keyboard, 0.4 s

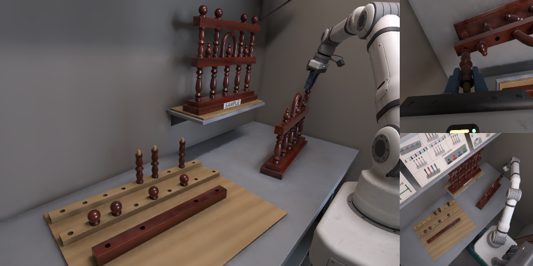R 528 186 1189, -17 97 18, -74 0 -67, 24. Base. Camera 494, 2 36 93, 100 -6 0

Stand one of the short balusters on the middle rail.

> f19 x24
